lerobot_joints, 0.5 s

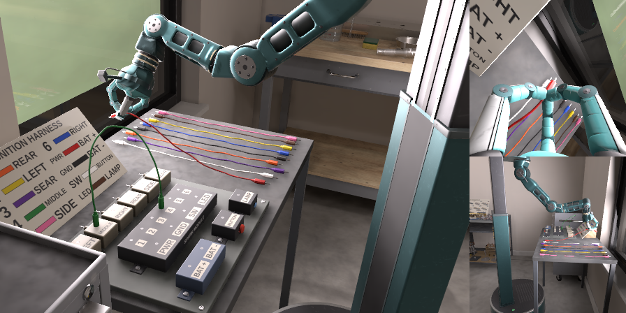R joints 34 39 65 34 -96 55, 603 -278 915, 43 -27 -86, -9 -96 25, 1, tips 0 -10 137, 4 3 135, -9 5 137. Torso joints 711. Base. Camera 434 888 1397, -11 -88 -46, -99 9 6
{"j1.pos": 34.3, "j2.pos": 38.9, "j3.pos": 65.2, "j4.pos": 34.5, "j5.pos": -96.2, "j6.pos": 54.5, "grip.pos": 0, "thumb_x.pos": 0.0, "thumb_y.pos": -10.2, "thumb_z.pos": 137.1, "index_x.pos": 4.4, "index_y.pos": 2.5, "index_z.pos": 135.5, "middle_x.pos": -9.2, "middle_y.pos": 5.3, "middle_z.pos": 137.0, "t1.pos": 711.0, "forward.pos": 0.0, "left.pos": 0.0, "turn_left.pos": 0.0}

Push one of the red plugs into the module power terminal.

{"j1.pos": 31.2, "j2.pos": 36.5, "j3.pos": 93.9, "j4.pos": 44.1, "j5.pos": -111.6, "j6.pos": 79.9, "grip.pos": 0, "thumb_x.pos": 0.0, "thumb_y.pos": 2.9, "thumb_z.pos": 127.1, "index_x.pos": -9.6, "index_y.pos": -5.5, "index_z.pos": 122.5, "middle_x.pos": 6.8, "middle_y.pos": -3.7, "middle_z.pos": 123.0, "t1.pos": 710.9, "forward.pos": 0.1, "left.pos": 0.0, "turn_left.pos": 0.0}
